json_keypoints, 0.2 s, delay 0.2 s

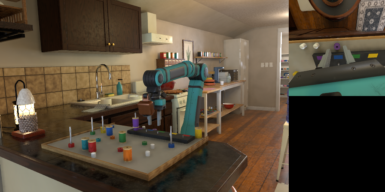R 372 166 58, 1 0 -100, -54 84 0, 39. Camera 1010 1173 337, -50 -86 -12, -86 51 -4
{"arm": {"points": [371.3, 165.9, 177.6, 388.0, 140.8, 57.8, 355.9, 190.6, 57.5]}}

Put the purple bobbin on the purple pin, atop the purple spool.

{"arm": {"points": [370.7, 166.0, 166.8, 387.4, 141.2, 46.9, 355.3, 191.1, 46.7]}}
